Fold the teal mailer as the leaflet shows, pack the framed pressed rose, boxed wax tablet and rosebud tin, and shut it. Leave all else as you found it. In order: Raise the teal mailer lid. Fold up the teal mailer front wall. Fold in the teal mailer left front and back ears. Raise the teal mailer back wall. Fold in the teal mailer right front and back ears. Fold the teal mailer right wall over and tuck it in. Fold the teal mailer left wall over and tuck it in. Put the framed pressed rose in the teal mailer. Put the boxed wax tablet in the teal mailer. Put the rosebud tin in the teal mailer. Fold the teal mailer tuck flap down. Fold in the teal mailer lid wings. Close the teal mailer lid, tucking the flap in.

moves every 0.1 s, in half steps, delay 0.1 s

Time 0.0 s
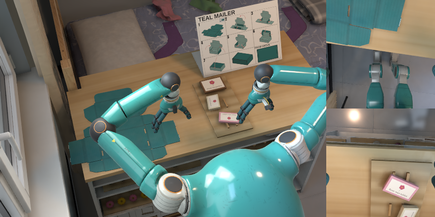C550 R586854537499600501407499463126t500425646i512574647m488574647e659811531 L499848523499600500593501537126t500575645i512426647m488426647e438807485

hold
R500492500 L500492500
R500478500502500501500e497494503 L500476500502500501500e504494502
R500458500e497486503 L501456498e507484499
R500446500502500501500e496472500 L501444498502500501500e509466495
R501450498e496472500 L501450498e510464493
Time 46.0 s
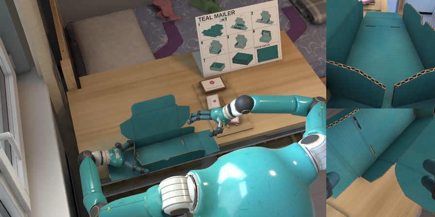C550 R530863528432573512430432522104t500439645i512560647m488560647e642834524 L468886511592530525526500404126t500585639i512435648m488436647e436854427

R515516500430564522500
R513516500430560522500
R513516500433554520500
R513518500437548520500
R509518499444540518500
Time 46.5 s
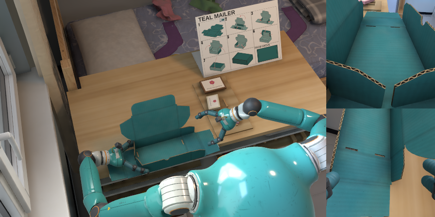C550 R534866528424564506473460588104t500439645i512560647m488560647e649848513 L468886511592530525526500404126t500585639i512435648m488436647e436854427

R506522500449528515500
R504524501455518515500
R502530501465504518500
R497536501474492523500
R489550501482478530500
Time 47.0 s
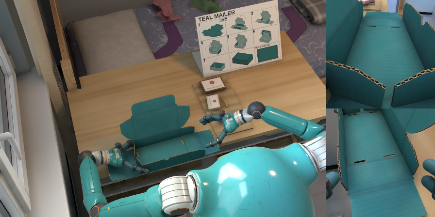C550 R535873528415552494492498600104t500439645i512560647m488560647e652857504 L468886511592530525526500404126t500585639i512435648m488436647e436854427

R481562500492468537500e453560458
R479554500497472535500e439564455
R489526496500486519500e462536475
R495508496501496504500t500500501
R500500500
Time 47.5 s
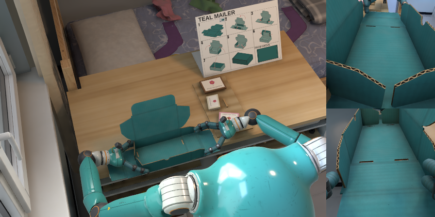C550 R531883527408530474473500596104t500439645i512560647m488560647e643869495 L468886511592530525526500404126t500585639i512435648m488436647e437854427

hold
Rt500499500i500501500m500501500
Rt500491498i500509498m500509498
Rt500477492i500524493m500524493
Rt500467485i500534487m500533487
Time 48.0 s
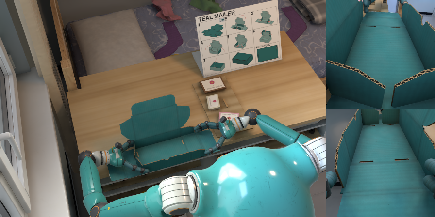C550 R531883527408530474473500596115t500433645i512565646m488565646e643869495 L468886511592530525526500404126t500585639i512435648m488436647e436854427

Rt500470483i500532484m500532484
Ri500519488m500520487
Rt500491493i500510493
Rt500497497
Ri500503498
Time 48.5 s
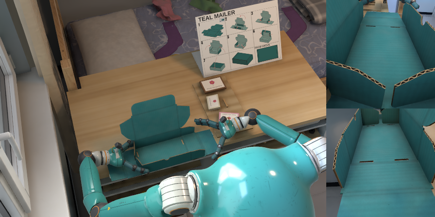C550 R531883527408530474473500596126t500399627i512601630m488600630e643869495 L468886511592530525526500404126t500585639i512435648m488436647e436854427

R496502501t500506505i500492505m500493504
R487502500t500512510i500487508m500487508
R478502497500498500500t500512510i500488508m500487509
R473504498t500513510i500489507m500489508
R473504498t500512508i500489507m500487508
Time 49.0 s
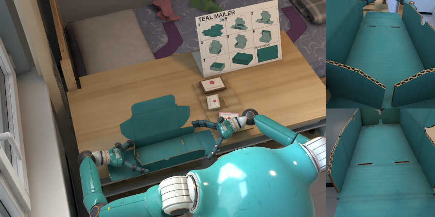C550 R528884527408530474472500596126t500409636i512590637m488588638e641869496 L468886511592530525526500404126t500585639i512435648m488436647e436854427

R478502497t500513508i500486508m500486507
R484502499t500512506i500488507m500487505
R490500499t500509504i500489505m500489503
R494500498t500504501i500490502m500504498
R494500498t500493497i500488501
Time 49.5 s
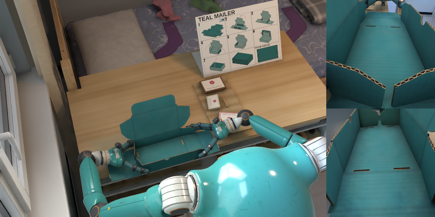C550 R524884527408530474472500596126t500426645i512573646m488571646e637870497 L468886511592530525526500404126t500585639i512435648m488436647e436854427

R496500499499498502500t500495498i500497500m500497501
R496500499t500507503i500494503m500485505
R496500499500500500500t500521507i500486505m500476506
R496500499t500526507i500479505m500476504
R494500498i500480503
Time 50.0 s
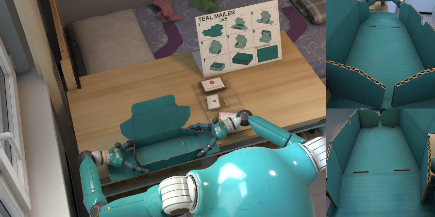C550 R523884527408530473472500596110t500434648i512562649m488560649e636870497 L468886511592530525526500403126t500585639i512435648m488436647e436854427

R494500498t500517503i500481500m500485500
R494500498t500508501i500488499m500493499
R492500498t500502498i500494498m500499498
R492500499t500500497i500498498m500501498
R492500499t500499496i500499498m500502498
